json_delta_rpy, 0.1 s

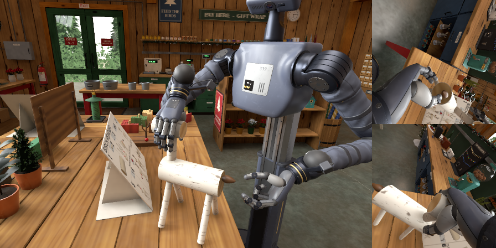R 499 18 283, -1 2 -100, 84 55 1, 75, tips 15 2 125, 21 92 125, 4 92 126, -13 93 122, -27 93 108. L 374 214 186, 73 -68 9, -39 -32 86, 38, tips 15 -21 124, 24 -74 125, 6 -74 125, -10 -40 66, -22 -40 60. Base. Camera 832 552 562, -54 -77 -33, -83 56 2

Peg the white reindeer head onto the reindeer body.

{"right": {"position": {"x": 0.3, "y": 0.2, "z": 2.1}, "grip": 0.85, "thumb": {"thumb_x": 0.0, "thumb_y": -4.5, "thumb_z": 0.0}, "index": {"index_x": 0.0, "index_y": 4.7, "index_z": 0.0}, "middle": {"middle_x": 0.0, "middle_y": 4.7, "middle_z": 0.0}, "ring": {"ring_x": 0.0, "ring_y": 4.7, "ring_z": 0.0}, "little": {"little_x": 0.9, "little_y": 2.1, "little_z": -0.4}}}
